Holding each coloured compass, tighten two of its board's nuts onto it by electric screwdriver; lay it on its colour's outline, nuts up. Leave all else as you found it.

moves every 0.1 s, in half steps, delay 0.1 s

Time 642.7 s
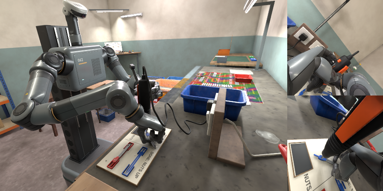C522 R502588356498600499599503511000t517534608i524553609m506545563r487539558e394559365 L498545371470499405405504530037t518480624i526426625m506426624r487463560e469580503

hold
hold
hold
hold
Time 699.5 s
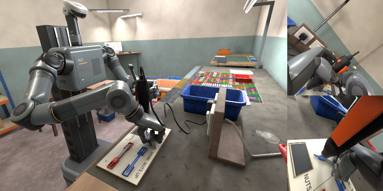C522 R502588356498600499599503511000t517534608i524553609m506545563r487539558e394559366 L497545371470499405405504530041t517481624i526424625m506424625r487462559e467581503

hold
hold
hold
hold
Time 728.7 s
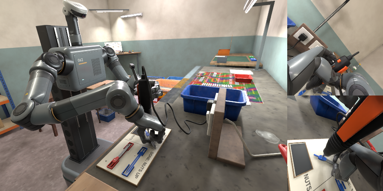C522 R502588356498600499599503511000t517534608i524553609m506545563r487539558e394559365 L498544371470499405405504530037t516478624i526425625m506425624r487462560e468580503

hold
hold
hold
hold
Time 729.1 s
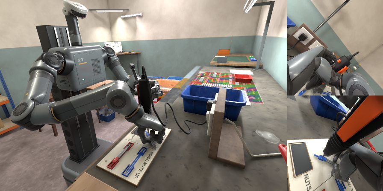C522 R502588356498600499599503511000t517534608i524553609m506545563r487539558e394559365 L498544371470499405405504530037t516478624i526425625m506425624r487462560e468580503

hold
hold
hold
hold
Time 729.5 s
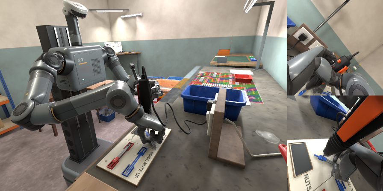C522 R502588356498600499599503511000t517534608i524553609m506545563r487539558e394559365 L498544371470499405405504530037t516478624i526425625m506425624r487462560e468580503

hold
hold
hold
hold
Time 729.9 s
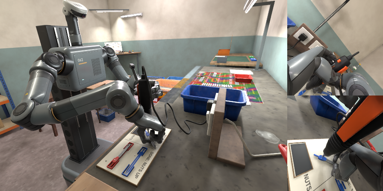C522 R502588356498600499599503511000t517534608i524553609m506545563r487539558e394559365 L498544371470499405405504530037t516478624i526425625m506425624r487462560e468580503

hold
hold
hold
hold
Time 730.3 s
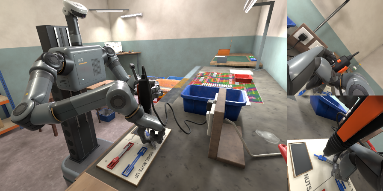C522 R502588356498600499599503511000t517534608i524553609m506545563r487539558e394559365 L498544371470499405405504530037t516478624i526425625m506425624r487462560e468580503

L500498502500500502500
L500498502498500504500
L500498502497500506500
L500498502
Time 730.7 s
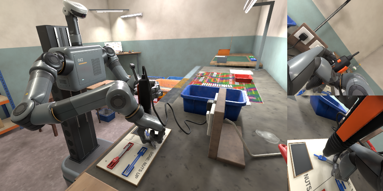C522 R502588356498600499599503511000t517534608i524553609m506545563r487539558e394559365 L498544371470497405405502530037t516478624i526425625m506425624r487462560e467581503

L500496502498500502500
hold
hold
hold
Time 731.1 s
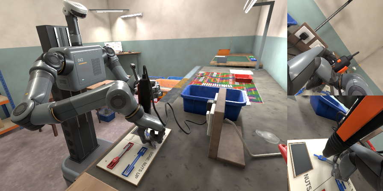C522 R502588356498600499599503511000t517534608i524553609m506545563r487539558e394559365 L498544371470496405405501530037t516478624i526425625m506425624r487462560e467581503

hold
hold
hold
hold
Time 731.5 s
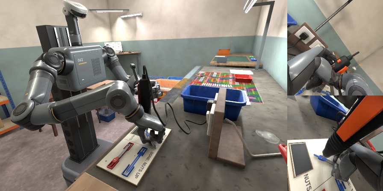C522 R502588356498600499599503511000t517534608i524553609m506545563r487539558e394559365 L498544371470496405405501530037t516478624i526425625m506425624r487462560e467581503

hold
hold
hold
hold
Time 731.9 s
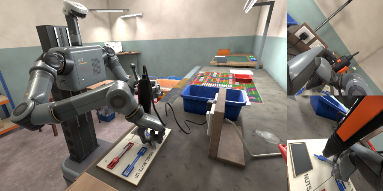C522 R502588356498600499599503511000t517534608i524553609m506545563r487539558e394559365 L498544371470496405405501530037t516478624i526425625m506425624r487462560e467581503

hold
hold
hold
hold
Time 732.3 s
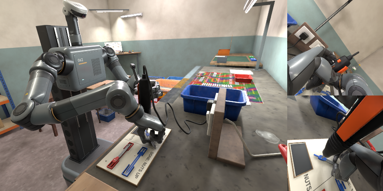C522 R502588356498600499599503511000t517534608i524553609m506545563r487539558e394559365 L498544371470496405405501530037t516478624i526425625m506425624r487462560e467581503

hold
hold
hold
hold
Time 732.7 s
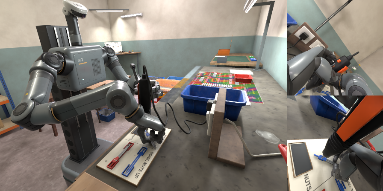C522 R502588356498600499599503511000t517534608i524553609m506545563r487539558e394559365 L498544371470496405405501530037t516478624i526425625m506425624r487462560e467581503

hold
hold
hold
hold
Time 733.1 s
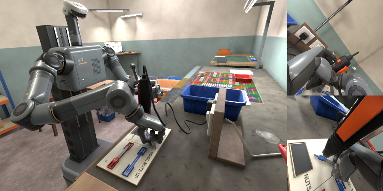C522 R502588356498600499599503511000t517534608i524553609m506545563r487539558e394559365 L498544371470496405405501530037t516478624i526425625m506425624r487462560e467581503

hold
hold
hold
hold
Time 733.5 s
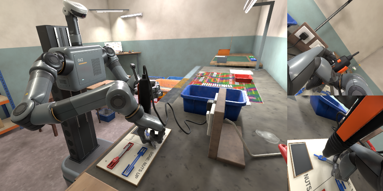C522 R502588356498600499599503511000t517534608i524553609m506545563r487539558e394559365 L498544371470496405405501530037t516478624i526425625m506425624r487462560e467581503

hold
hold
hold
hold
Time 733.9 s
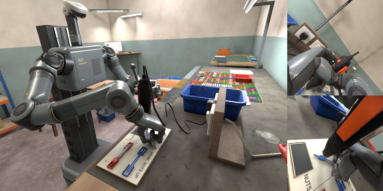C522 R502588356498600499599503511000t517534608i524553609m506545563r487539558e394559365 L498544371470496405405501530037t516478624i526425625m506425624r487462560e467581503

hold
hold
L498498502
hold
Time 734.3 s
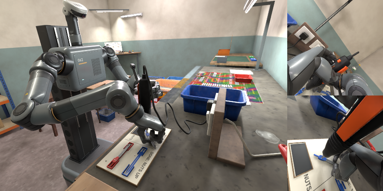C522 R502588356498600499599503511000t517534608i524553609m506545563r487539558e394559365 L498544371470496405405501530037t516478624i526425625m506425624r487462560e467581503

L498500500
L498500500
hold
hold
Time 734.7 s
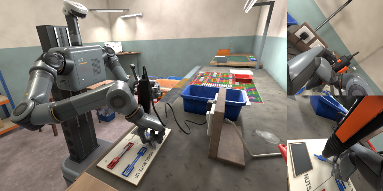C522 R502588356498600499599503511000t517534608i524553609m506545563r487539558e394559365 L498545371470496405405501530037t516478624i526425625m506425624r487462560e467581503

hold
hold
hold
hold
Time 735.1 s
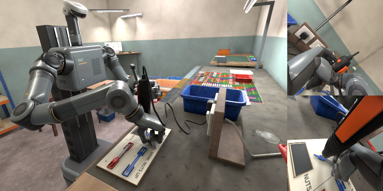C522 R502588356498600499599503511000t517534608i524553609m506545563r487539558e394559365 L498545371470496405405501530037t516478624i526425625m506425624r487462560e467581503

hold
hold
hold
hold
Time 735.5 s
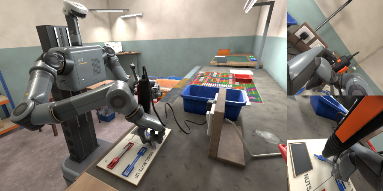C522 R502588356498600499599503511000t517534608i524553609m506545563r487539558e394559365 L498545371470496405405501530037t516478624i526425625m506425624r487462560e467581503

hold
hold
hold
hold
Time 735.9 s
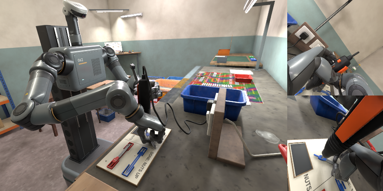C522 R502588356498600499599503511000t517534608i524553609m506545563r487539558e394559365 L498545371470496405405501530037t516478624i526425625m506425624r487462560e467581503

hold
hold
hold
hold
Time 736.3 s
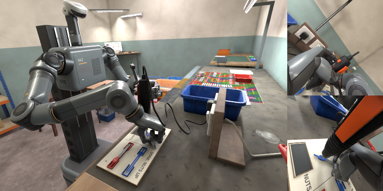C522 R502588356498600499599503511000t517534608i524553609m506545563r487539558e394559365 L498545371470496405405501530037t516478624i526425625m506425624r487462560e467581503

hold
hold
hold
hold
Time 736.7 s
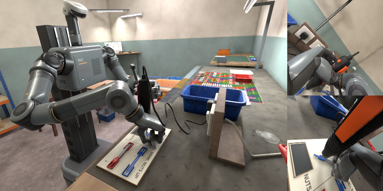C522 R502588356498600499599503511000t517534608i524553609m506545563r487539558e394559365 L498545371470496405405501530037t516478624i526425625m506425624r487462560e467581503

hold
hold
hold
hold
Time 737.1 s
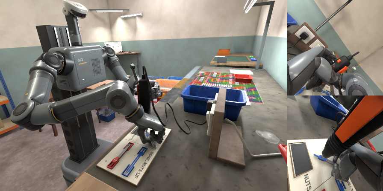C522 R502588356498600499599503511000t517534608i524553609m506545563r487539558e394559365 L498545371470496405405501530037t516478624i526425625m506425624r487462560e467581503

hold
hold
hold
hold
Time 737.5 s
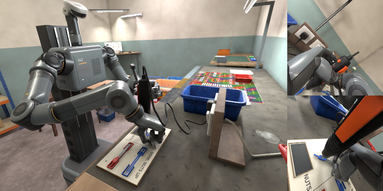C522 R502588356498600499599503511000t517534608i524553609m506545563r487539558e394559365 L498545371470496405405501530037t516478624i526425625m506425624r487462560e467581503

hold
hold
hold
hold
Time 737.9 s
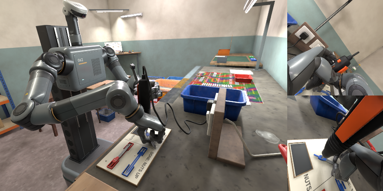C522 R502588356498600499599503511000t517534608i524553609m506545563r487539558e394559365 L498545371470496405405501530037t516478624i526425625m506425624r487462560e467581503

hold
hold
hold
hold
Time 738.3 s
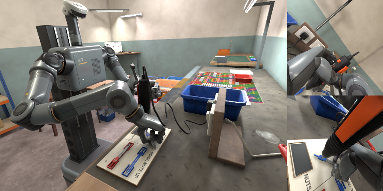C522 R502588356498600499599503511000t517534608i524553609m506545563r487539558e394559365 L498545371470496405405501530037t516478624i526425625m506425624r487462560e467581503

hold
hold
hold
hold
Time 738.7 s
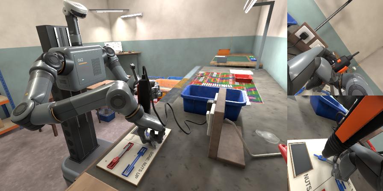C522 R502588356498600499599503511000t517534608i524553609m506545563r487539558e394559365 L498545371470496405405501530037t516478624i526425625m506425624r487462560e467581503

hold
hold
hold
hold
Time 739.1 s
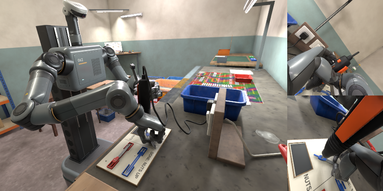C522 R502588356498600499599503511000t517534608i524553609m506545563r487539558e394559365 L498545371470496405405501530037t516478624i526425625m506425624r487462560e467581503

L500498500
hold
hold
hold
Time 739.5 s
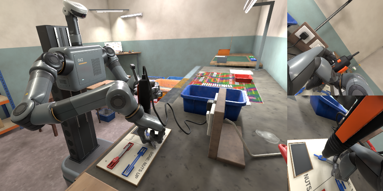C522 R502588356498600499599503511000t517534608i524553609m506545563r487539558e394559365 L498545371470496405405501530037t516478624i526425625m506425624r487462560e467581503

hold
hold
hold
L500500502
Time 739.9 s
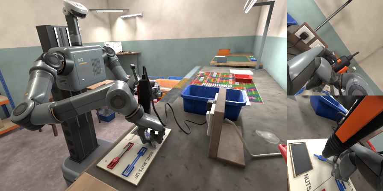C522 R502588356498600499599503511000t517534608i524553609m506545563r487539558e394559365 L498545371470496405405501530037t516478624i526425625m506425624r487462560e467581503

hold
L500498500
hold
hold
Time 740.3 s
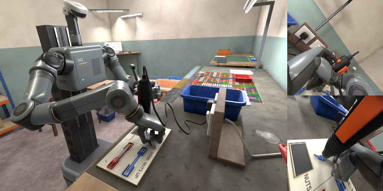C522 R502588356498600499599503511000t517534608i524553609m506545563r487539558e394559365 L498545371470496405405501530037t517478624i526425625m506425624r487462560e466581503

hold
hold
hold
hold
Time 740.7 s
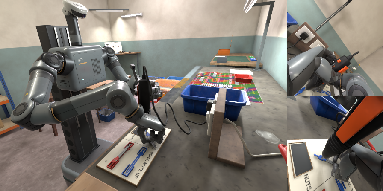C522 R502588356498600499599503511000t517534608i524553609m506545563r487539558e394559365 L498545371470496405405501530037t517478624i526425625m506425624r487462560e466581503

hold
hold
hold
hold
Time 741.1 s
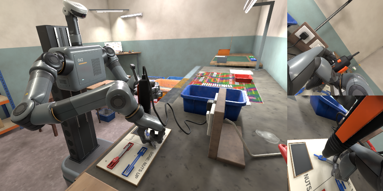C522 R502588356498600499599503511000t517534608i524553609m506545563r487539558e394559365 L498545371470496405405501530037t517478624i526425625m506425624r487462560e466581503

hold
hold
hold
hold
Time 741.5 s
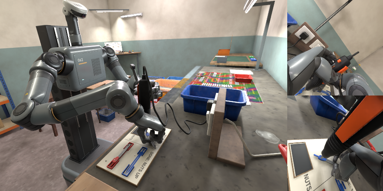C522 R502588356498600499599503511000t517534608i524553609m506545563r487539558e394559365 L498545371470496405405501530037t517478624i526425625m506425624r487462560e466581503

hold
hold
hold
hold
